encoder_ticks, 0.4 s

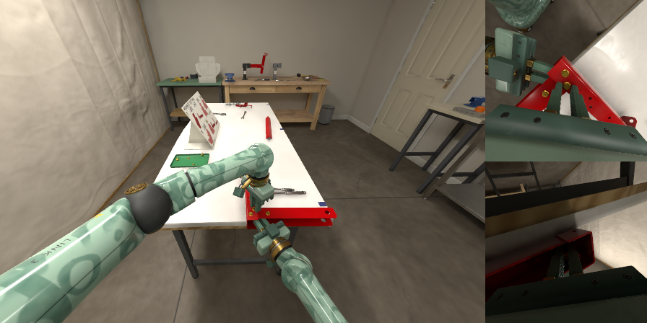R joints 10 9 -27 98 44 -4 -34, 546 -45 36, 87 49 1, -49 87 0, 10. L joints 84 -5 -77 55 106 -113 40, 556 -45 73, 0 0 -100, 82 57 0, 17. Torso joints 279. Base. Head 0 35. Camera 178 0 532, 82 0 -57, 0 -100 0
2157,2150,1743,3158,2550,2004,1656,10,3004,1989,1173,2677,3250,764,2504,17,279,0,0,2048,2049,2447

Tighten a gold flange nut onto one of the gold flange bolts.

2157,2150,1743,3158,2550,2004,1656,0,3028,2004,1129,2684,3280,800,3078,17,279,0,0,2048,2049,2447
